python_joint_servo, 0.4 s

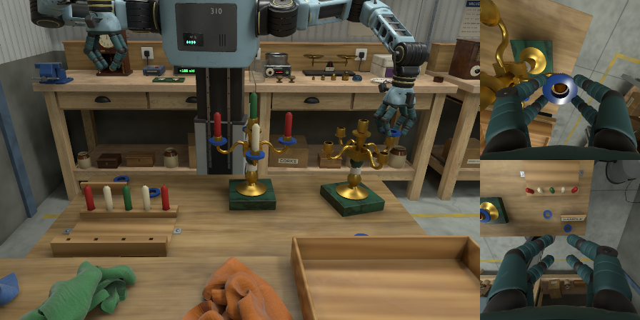R joints 94 70 -72 133 -73 105 -33, 332 -228 423, 0 0 -100, 15 -99 0, 19, tips 18 -18 131, 19 18 131, -19 18 131, -19 -17 131. L joints 68 122 -95 106 -83 64 96, 214 590 235, 2 -3 -100, -41 91 -3, 36, tips 19 27 130, 19 -26 131, -19 -27 130, -19 26 131. Torso joints 811. Base. Camera 1239 269 574, -90 -13 -42, -14 99 1
right.servo_j([1.643, 1.220, -1.249, 2.329, -1.275, 1.832, -0.572])
right.gripper.move(0.019)
right.move_thumb(0.018, -0.018, 0.131)
right.move_index(0.019, 0.018, 0.131)
right.move_middle(-0.019, 0.018, 0.131)
right.move_ring(-0.019, -0.017, 0.131)
left.servo_j([1.194, 2.134, -1.652, 1.848, -1.447, 1.124, 1.670])
left.gripper.move(0.036)
left.move_thumb(0.019, 0.027, 0.130)
left.move_index(0.019, -0.026, 0.131)
left.move_middle(-0.019, -0.027, 0.130)
left.move_ring(-0.019, 0.026, 0.131)
torso.move(0.811)
base.move(0.000, 0.000, 0.000)

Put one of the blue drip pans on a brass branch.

right.servo_j([1.643, 1.221, -1.249, 2.329, -1.275, 1.832, -0.573])
left.servo_j([1.188, 2.118, -1.675, 1.838, -1.450, 1.096, 1.672])
left.gripper.move(0.022)
left.move_thumb(0.019, 0.021, 0.129)
left.move_index(0.019, -0.014, 0.127)
left.move_middle(-0.019, -0.015, 0.128)
left.move_ring(-0.019, 0.013, 0.127)
